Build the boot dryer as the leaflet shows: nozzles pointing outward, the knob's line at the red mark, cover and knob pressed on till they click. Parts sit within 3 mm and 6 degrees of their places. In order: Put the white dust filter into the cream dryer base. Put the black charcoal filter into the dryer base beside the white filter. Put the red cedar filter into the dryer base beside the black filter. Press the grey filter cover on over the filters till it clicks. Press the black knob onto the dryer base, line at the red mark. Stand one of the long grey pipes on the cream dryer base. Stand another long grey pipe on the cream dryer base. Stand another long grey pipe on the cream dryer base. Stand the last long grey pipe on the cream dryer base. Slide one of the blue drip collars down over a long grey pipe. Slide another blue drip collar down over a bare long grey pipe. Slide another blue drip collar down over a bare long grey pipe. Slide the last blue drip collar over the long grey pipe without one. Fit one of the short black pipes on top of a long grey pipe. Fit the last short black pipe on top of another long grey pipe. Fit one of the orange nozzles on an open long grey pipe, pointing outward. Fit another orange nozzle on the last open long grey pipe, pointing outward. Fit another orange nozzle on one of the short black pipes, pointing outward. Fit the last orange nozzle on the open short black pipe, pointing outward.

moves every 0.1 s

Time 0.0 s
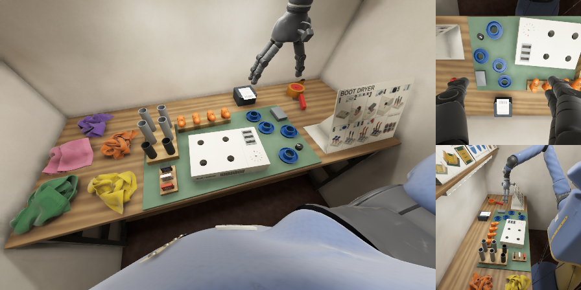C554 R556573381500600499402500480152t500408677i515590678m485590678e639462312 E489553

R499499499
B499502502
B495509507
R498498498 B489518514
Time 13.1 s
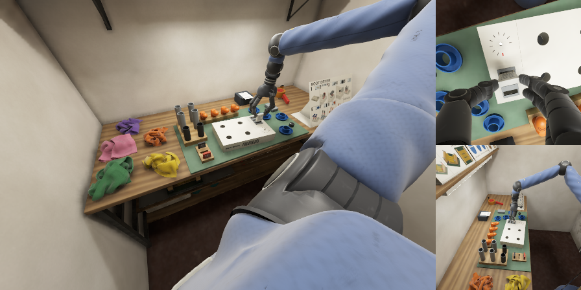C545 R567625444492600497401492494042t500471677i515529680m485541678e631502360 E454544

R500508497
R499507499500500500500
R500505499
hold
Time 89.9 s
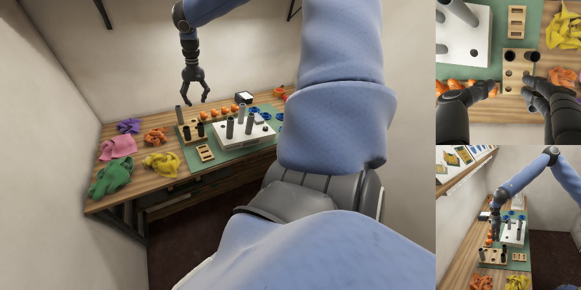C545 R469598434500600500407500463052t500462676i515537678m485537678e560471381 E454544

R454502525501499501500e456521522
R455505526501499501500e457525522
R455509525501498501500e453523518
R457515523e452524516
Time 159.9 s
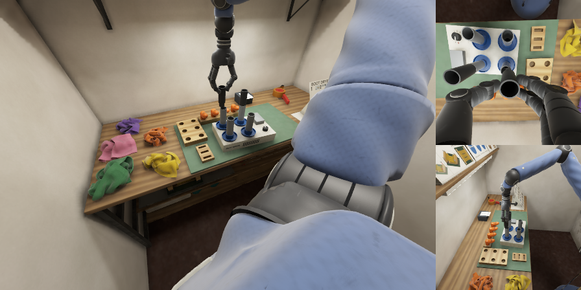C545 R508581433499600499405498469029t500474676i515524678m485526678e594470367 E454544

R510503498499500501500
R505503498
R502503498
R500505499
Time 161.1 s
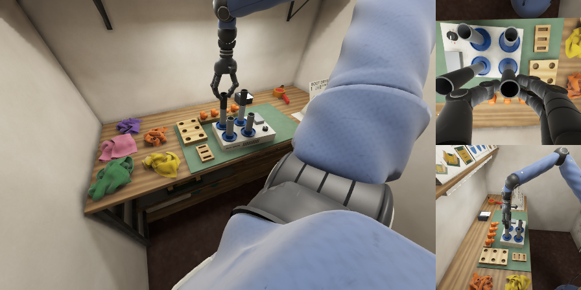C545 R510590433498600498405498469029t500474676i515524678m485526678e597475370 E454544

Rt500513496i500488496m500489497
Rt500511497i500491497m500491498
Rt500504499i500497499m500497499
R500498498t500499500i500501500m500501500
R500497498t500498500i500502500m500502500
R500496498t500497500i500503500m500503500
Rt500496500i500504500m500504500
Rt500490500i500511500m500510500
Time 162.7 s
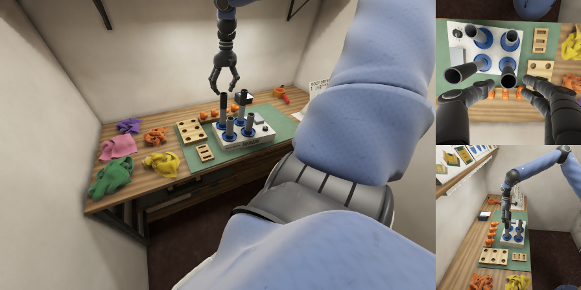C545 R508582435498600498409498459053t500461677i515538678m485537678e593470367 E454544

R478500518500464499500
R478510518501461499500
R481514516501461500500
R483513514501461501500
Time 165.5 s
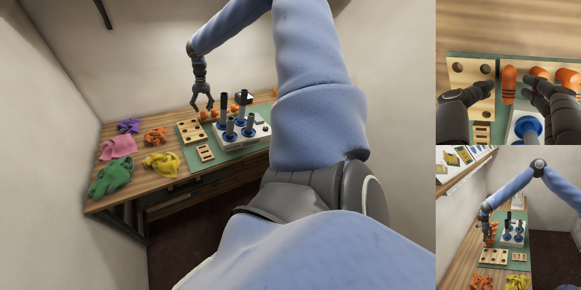C545 R476629463500600500592500540053t500462677i515537678m485537678e547488393 E454544

R501522500500502500500i500495500m500495500
R500520499t500505500i500495500m500495500
R500515498t500505500i500495500m500495500
R500508498t500505500i500495500m500495500
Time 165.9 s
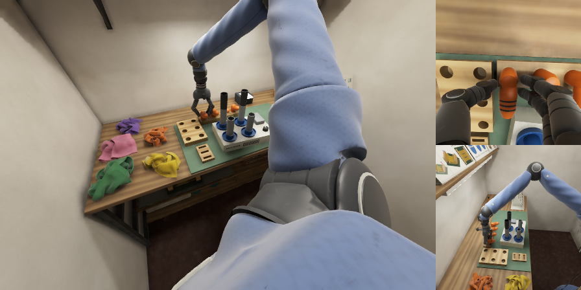C545 R476638463500600499592500538040t500468676i515531678m485531678e546493395 E454544

R500503498t500505500i500495500m500495500
Rt500505500i500495500m500495500
R500498499t500499500i500499500m500495500
Rt500503499i500497499m500497499
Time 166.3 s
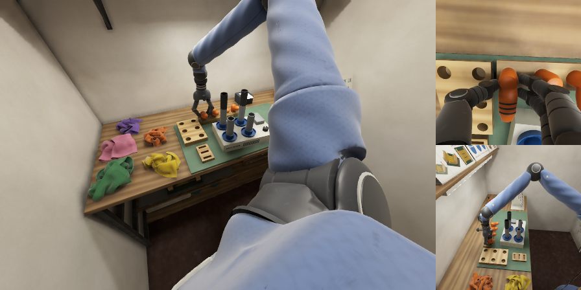C545 R476640463500600500592500538033t500471677i515528679m485527678e546493396 E454544

Rt500511496i500491497m500492497
Rt500519494i500486496m500488496
R500496499t500520493i500485496m500487496
R500485499t500520493i500485495m500487496
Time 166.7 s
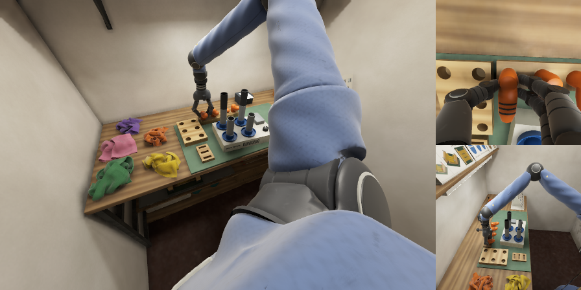C545 R477639463500600500592500538030t500473676i515527678m485525678e546493396 E454544

R500471498i500484495m500486496
R500457495e506485491
R501449491500501500500
R502448484
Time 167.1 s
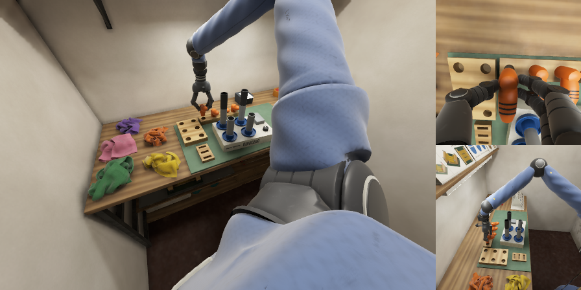C545 R477624462499600500593500538030t500473676i515527678m485525678e550485391 E454544

R502450476
R503455468500501499500
R504460462
R507465457499502499500e524484484
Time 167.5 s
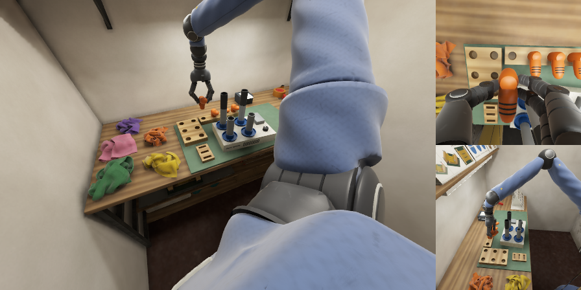C545 R478605450500600501593500537030t500473676i515526678m485525678e558474382 E454544

R509469455
R513474453499501500500
R516476453499501500500
R521477454
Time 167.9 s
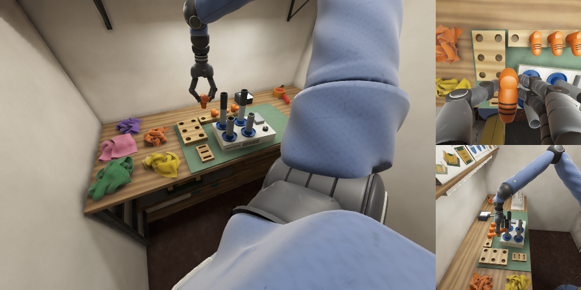C545 R483594432499600501594500535030t500473676i515526678m485525678e573468374 E454544

R525477456499501499500
R531478458499502499500
R534480461e543502480
R539483464e544506480
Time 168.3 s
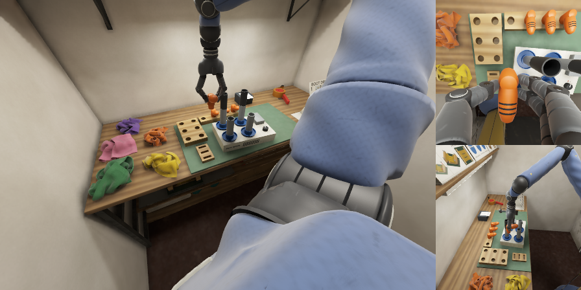C545 R495585415499600501594501533030t500473676i515526678m485525678e591466365 E454544

R541486467499501499500e544508479
R543493469
R541502472499501499500
R529514480
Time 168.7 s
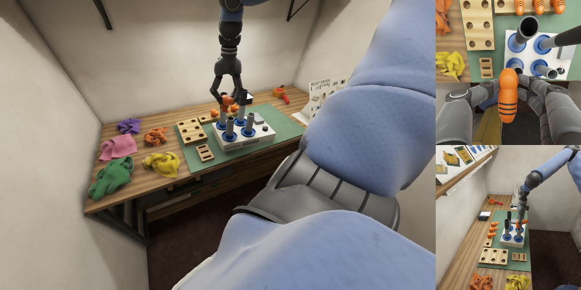C545 R512583403499600501595501532030t500473676i515526678m485525678e611471355 E454544

R515522489
R505516496499501498500
R501505498
hold
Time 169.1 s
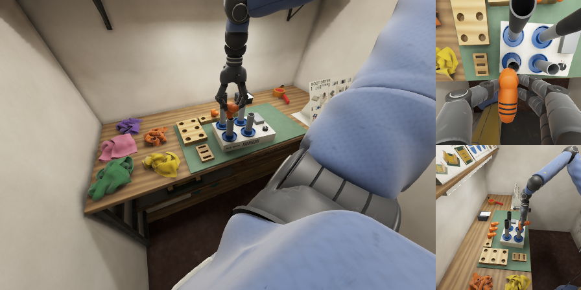C545 R516589400500600500595500531030t500473676i515526678m485525678e614474356 E454544

hold
hold
R503501504
R504504509500499500500
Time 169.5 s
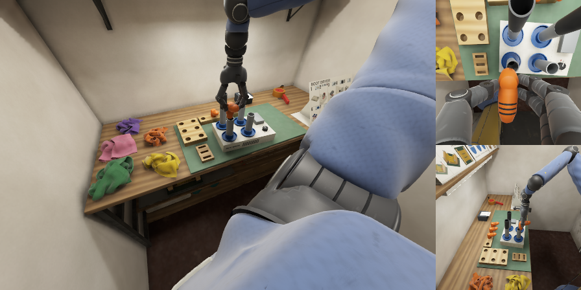C545 R517589401500600500595500531030t500473676i515526678m485525678e614474356 E454544

R505506510
R504506507
R502505503501500501500
R500504499
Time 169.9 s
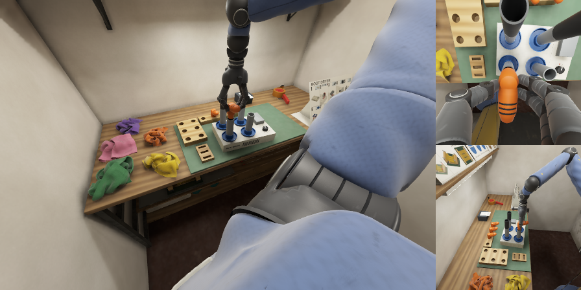C545 R519593405499600500595500532030t500473676i515526678m485525678e614477357 E454544

R500504498501500500500
R500506498
R500510499
R500513499
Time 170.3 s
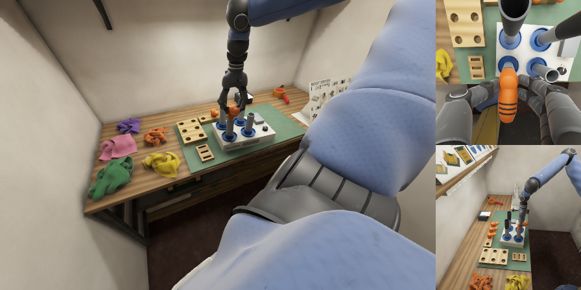C545 R519596405500600501595500532030t500473676i515526678m485525678e615478359 E454544

R500511499
R500507499
R499503498
hold
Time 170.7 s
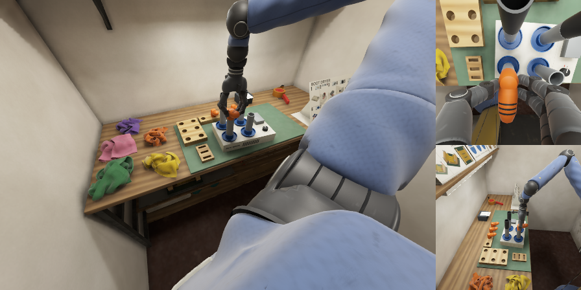C545 R519600405500600501595500532030t500473676i515526678m485525678e614480361 E454544

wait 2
R500499499t500509497i500492498m500493498
R500498499t500499500i500499500m500499500
R500497498t500498500i500501500m500501500
R500496498t500498500i500503500m500503500
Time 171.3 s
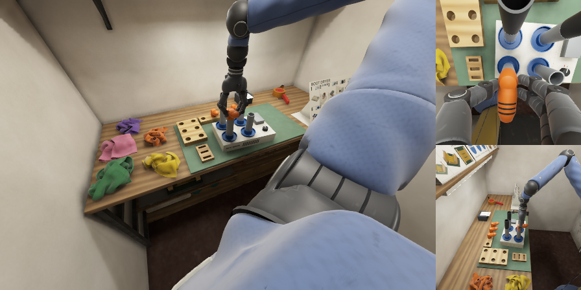C545 R519600405500600501595500532033t500471676i515527678m485526678e614480361 E454544

Rt500498500i500504500m500504500
Rt500493500i500508500m500509500
Rt500491500i500508500m500509500
Rt500493500
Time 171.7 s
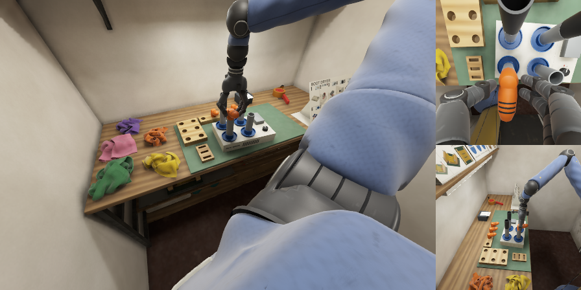C545 R519599405500600501595500532049t500463676i515535678m485535678e615480360 E454544

hold
R500496499m500502500
R500484499t500499500
R500471499
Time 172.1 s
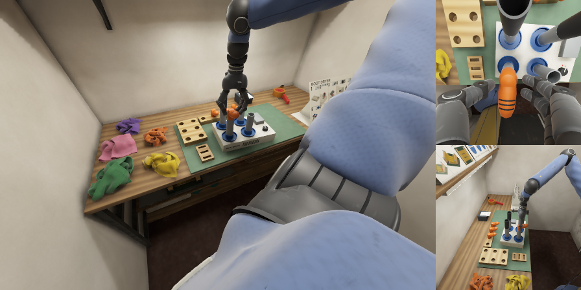C545 R519595405499600501595500532053t500461676i515537678m485537678e615479359 E454544

R501459505
R502456515
R505466532
R506480546499499500500
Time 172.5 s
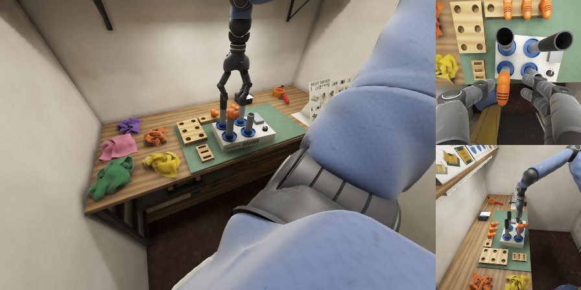C545 R520580415499600501595501532053t500461676i515537678m485537678e612471355 E454544

R508492554
R508497555501498499500
R509499554501498499500
R509498553
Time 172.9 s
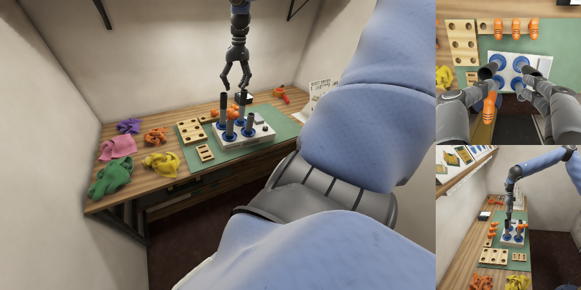C545 R523579438500600499594501534054t500461676i515537678m485537678e602468360 E454544

R509500553501499500500
R509501554
R509504554502498500500
R508507553
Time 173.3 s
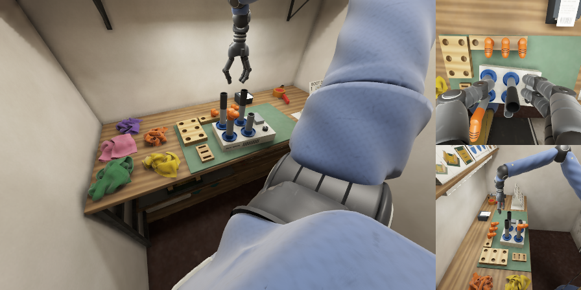C545 R527581462499600499593501537054t500461676i515537678m485537678e589469368 E454544

R508516550
R507525546501498499500e473523530
R506535538
R505543531502499500500
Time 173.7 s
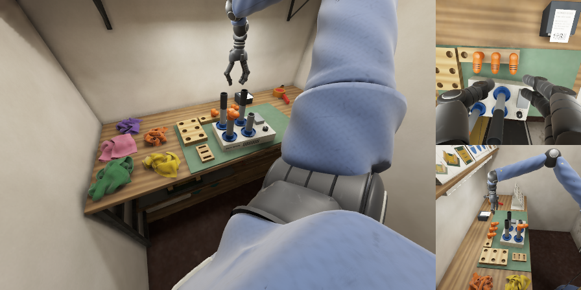C545 R529590479500600498592501538054t500461676i515537678m485537678e577476379 E454544

R505549522502499500500
R504552515
R502554510501499500500e499536522
R501554505
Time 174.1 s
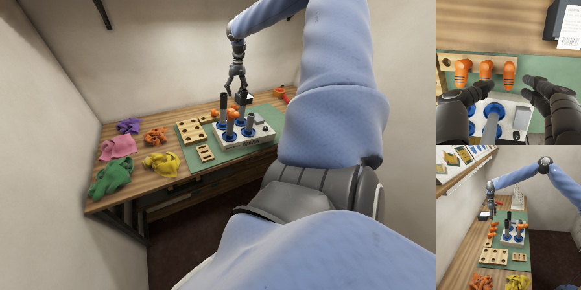C545 R531615487501600498592500540054t500461676i515537678m485537678e573488388 E454544

R501547501501499501500
R500535499
R500518497
R500505497
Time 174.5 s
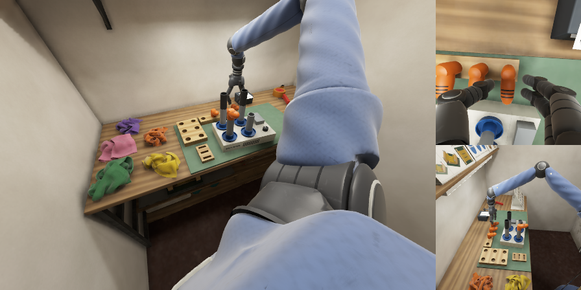C545 R531628487500600499591501540054t500461676i515537678m485537678e574496392 E454544

R500499498501500500500
hold
R500500499t500504500i500496500m500496500
R500508498t500505500i500495500m500495500
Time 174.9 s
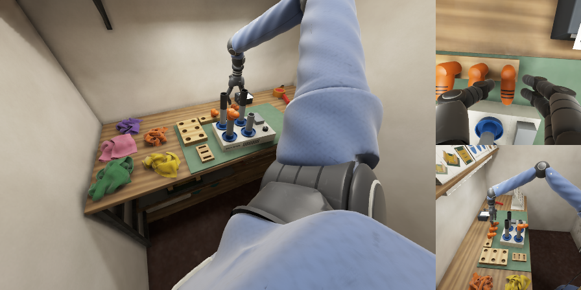C545 R531629488500600500591500540051t500463676i515536678m485536678e574496392 E454544

R500517498i500495500
R500521498t500505500i500495500m500495500
R500520499t500505500i500495500m500495500
R500515498i500495500m500495500
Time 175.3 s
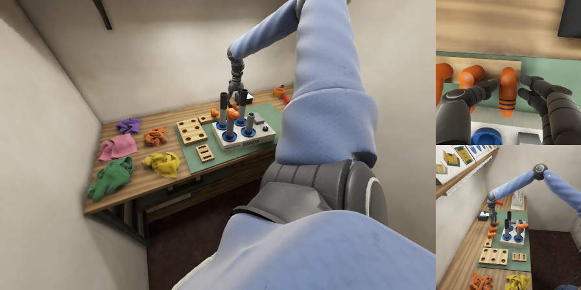C545 R531638487500600499591500540038t500469676i515530678m485530678e574500394 E454544

R500509498t500505500i500495500m500495500
R500502498t500505500i500495500m500495500
R500499498i500499500m500495500
Rt500499500m500499500
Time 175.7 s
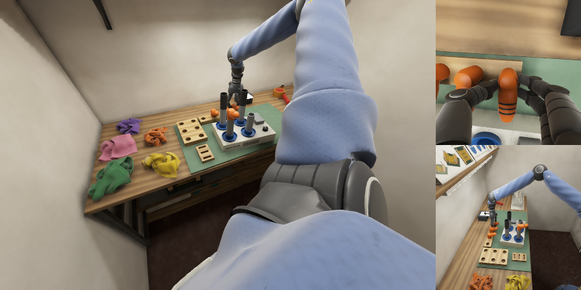C545 R531640487500600500591500540033t500471677i515528679m485526678e574502395 E454544

Rt500507498i500494498m500495499
Rt500514495i500487496m500490497
Rt500521493i500483495m500486495
R500496499t500519493e500508503
R500484499t500519493m500486495e500501500
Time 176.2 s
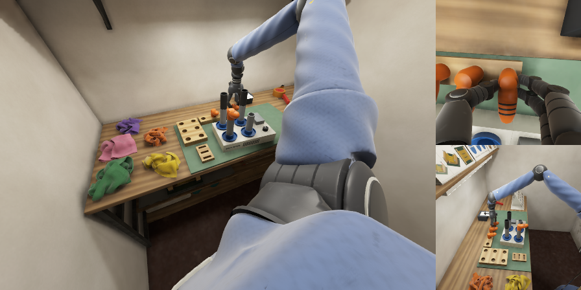C545 R531639487500600500591500540029t500473676i515526678m485524678e575502395 E454544

R501470498
R500455497501501500500
R502447495
R504443492
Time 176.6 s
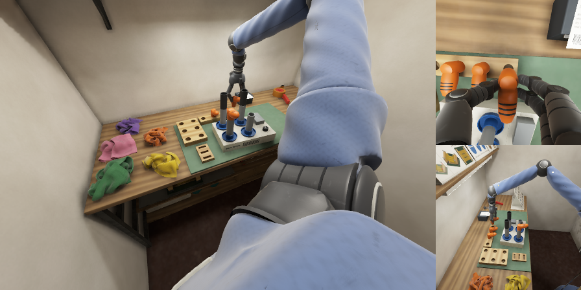C545 R532621486500600501592500540029t500473676i515526678m485524677e577493390 E454544

R508445489499501499500e502478487
R512447484
R516450480499501500500
R520454473499502500500
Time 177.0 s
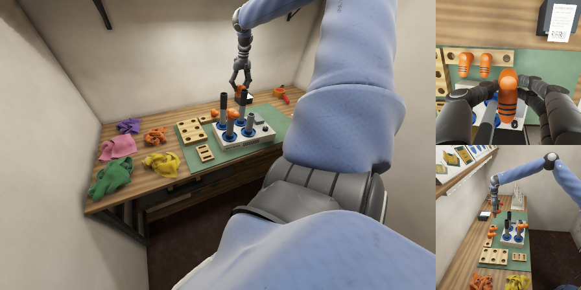C545 R537600480499600501592500538029t500473676i515526678m485524677e583482381 E454544

R523459467
R524466462499501499500e517473470
R524472459499501499500e514470467
R522477455499502499500e519476467
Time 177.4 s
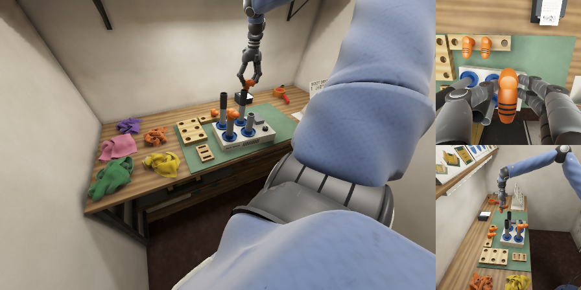C545 R547586465500600501593500536029t500473676i515526678m485524677e594470367 E454544

R521481453
R517484450499501500500
R513485447499501500500
R506485445499502499500
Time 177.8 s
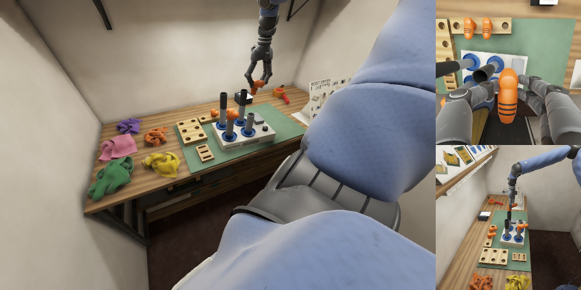C545 R553580444499600502594500534029t500473676i515526678m485524677e608465350 E454544

R501486445
R496490444498501499500
R493496444498501500500
R491508448
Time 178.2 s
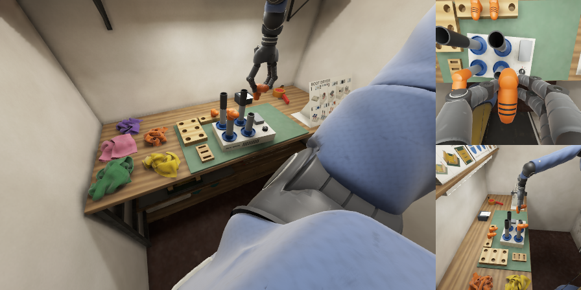C545 R552578422500600501595499533029t500473676i515526678m485524677e618462337 E454544

R491520453499501500500
R493528468
R496529483
R498520494
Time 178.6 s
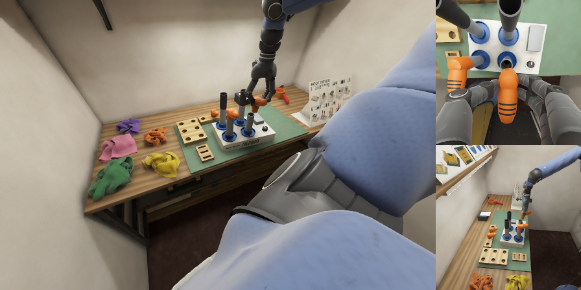C545 R549589411500600501595499532029t500473676i515526678m485524677e624467336 E454544

hold
hold
hold
R500498498
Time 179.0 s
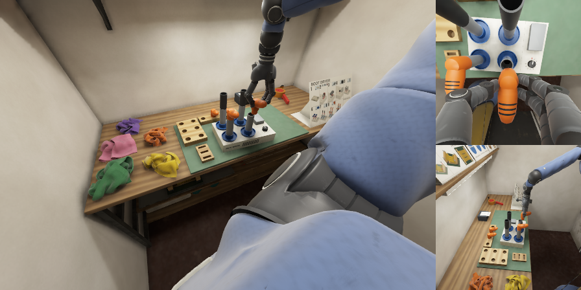C545 R549590410500600501595500532029t500473676i515526678m485524677e625468336 E454544

hold
hold
R500499499
hold
hold
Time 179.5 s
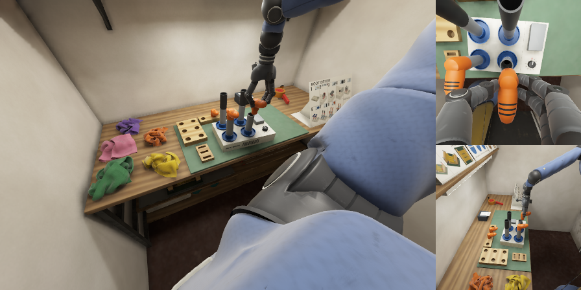C545 R549590411500600500595500532029t500473676i515526678m485524677e624468337 E454544

R496501503
R493503507501500501500
R493505508
R495504505
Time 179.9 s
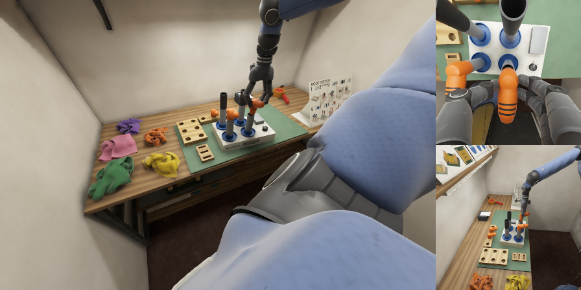C545 R548592413500600501595500532029t500473676i515526678m485524677e624469340 E454544

R497503502
R499503500
R500504498
R500506498
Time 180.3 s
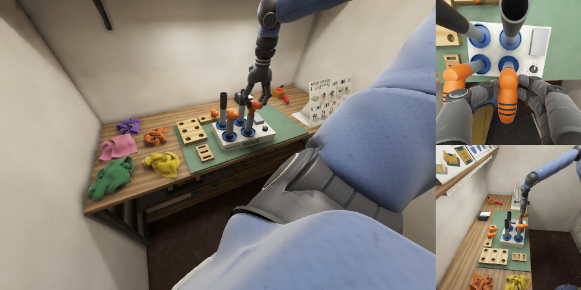C545 R547594414500600501595500532029t500473676i515526678m485524677e623470342 E454544

R500510498
R500513499
R500511499
R500508498
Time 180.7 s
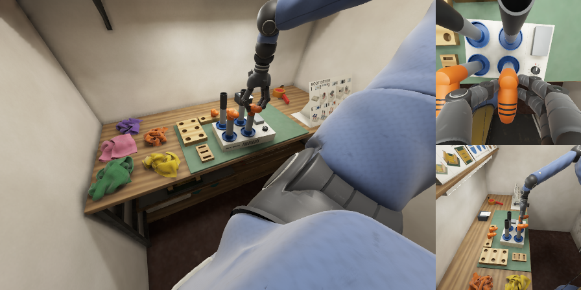C545 R547600414499600501595500532029t500473676i515526678m485524677e624473344 E454544

hold
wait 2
Rt500514495i500487496m500490497
R500499499t500505499i500496499m500497499
R500498498t500499500i500501500m500501500
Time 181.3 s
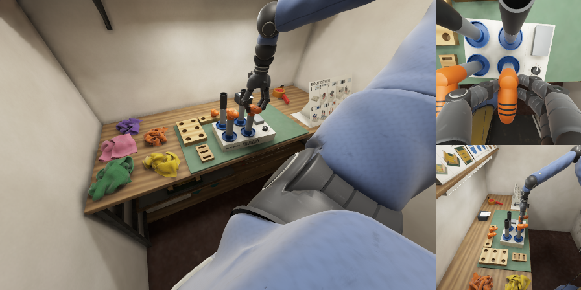C545 R547600414499600501595500532031t500473676i515527678m485525677e624473344 E454544

R500497498t500498500i500502500m500502500
Rt500497500i500503500m500503500
Rt500496500i500504500m500504500
Rt500490500i500509500m500510500
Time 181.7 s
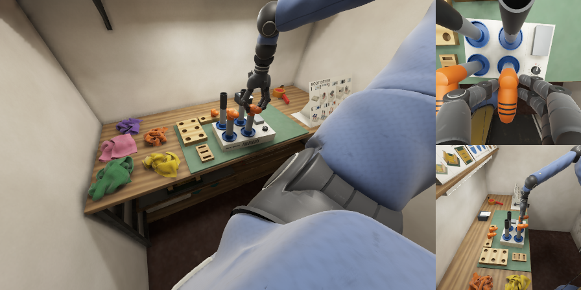C545 R547600414499600501595500532038t500469676i515531678m485528678e624473344 E454544

Rt500492500i500507500
hold
hold
R500498498
R500497498
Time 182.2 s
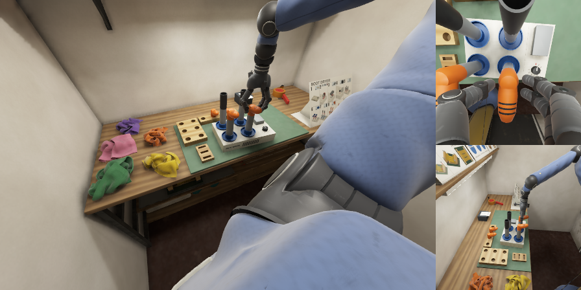C545 R547600414499600501595500532052t500462676i515537678m485536678e624473344 E454544

hold
hold
hold
R500485498i500501500m500501500
R500469500
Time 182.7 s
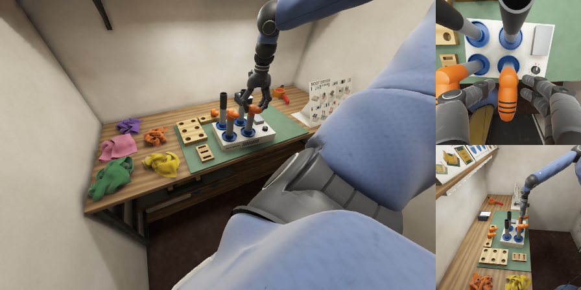C545 R547598414499600501595500532052t500462676i515537678m485537678e624472343 E454544

R496457505
R491455513
R484466529500499500500
R477481543
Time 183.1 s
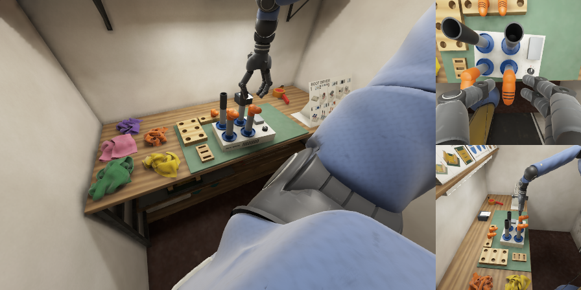C545 R544582419499600502595500532053t500462676i515537678m485537678e617464341 E454544

R474493550500499500500
R474497550500499500500
R474499549500498500500
R474500548
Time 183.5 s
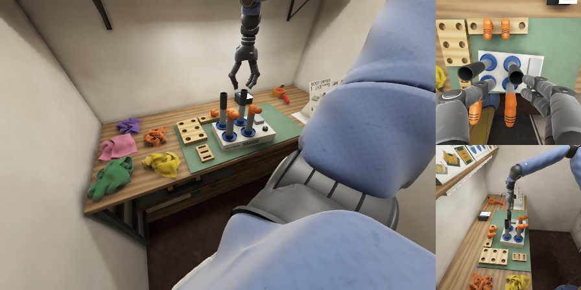C545 R532580442500600500594500534053t500462676i515537678m485537678e599462355 E454544

R474502548501498500500
R475506548
R476515546
R478524543501498501500
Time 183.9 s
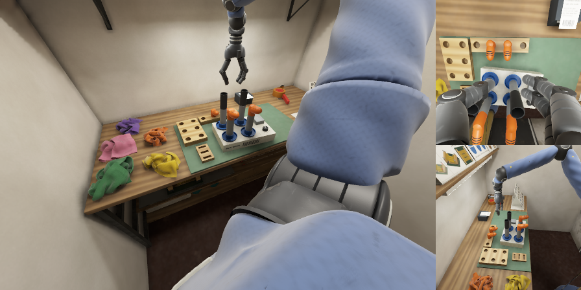C545 R523582460500600499593500536053t500462676i515537678m485537678e579465369 E454544

R481535536
R485543529502498500500e479532533
R489549521
R493552515502499501500
